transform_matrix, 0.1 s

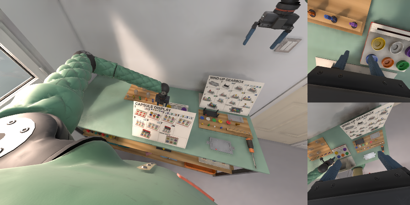R 851 -255 593, 0 0 -100, 0 -100 0, 110. L 663 167 84, 0 0 -100, 16 -99 0, 57. Base. Head 22 52. Camera 137 27 837, 56 23 -79, 37 -93 0
right matrix: 1.000 -0.001 -0.001 0.851 -0.001 -1.000 0.000 -0.255 -0.001 0.000 -1.000 0.593; gripper: 0.110
left matrix: 0.988 0.155 -0.001 0.663 0.155 -0.988 0.000 0.167 -0.001 0.000 -1.000 0.084; gripper: 0.057
base: 0.000 0.000 0.000
head: 0.384 0.906

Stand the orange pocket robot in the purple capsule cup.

right matrix: 1.000 -0.001 0.000 0.851 -0.001 -1.000 -0.001 -0.253 0.000 0.001 -1.000 0.594
left matrix: 0.989 0.149 -0.001 0.679 0.149 -0.989 0.001 0.221 -0.001 -0.001 -1.000 0.086; gripper: 0.041
